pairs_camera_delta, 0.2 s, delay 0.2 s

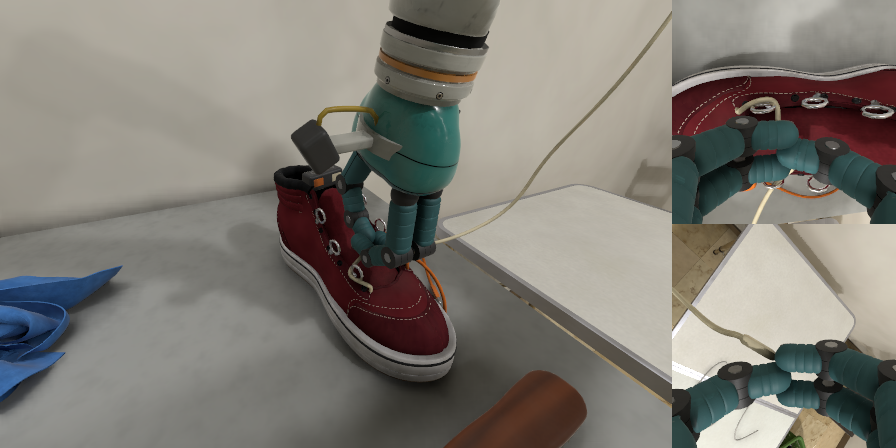R 357 -281 230, 15 51 85, 33 -84 44, 0, tips 0 -5 129, 12 3 130, -12 3 130. L 29 20 285, -15 72 67, -48 -65 59, 0, tips 0 5 130, 12 -1 130, -12 -3 132. Base. Head -12 30. Camera 1060, 0 -86 -50

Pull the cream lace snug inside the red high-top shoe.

R: position x=+0 y=-1 z=-1 rotation rx=+0.0 ry=-0.1 rz=+0.1 thumb thumb_x=+0 thumb_y=+3 thumb_z=-2 index index_x=+0 index_y=-2 index_z=-1 middle middle_x=+0 middle_y=-3 middle_z=-2 | L: position x=+14 y=+3 z=-17 rotation rx=-0.1 ry=+0.0 rz=-0.1 thumb thumb_x=+0 thumb_y=-6 thumb_z=-4 index index_x=+0 index_y=+3 index_z=-2 middle middle_x=+0 middle_y=+6 middle_z=-3 | base forward=+0 left=+0 turn_left=+0.0
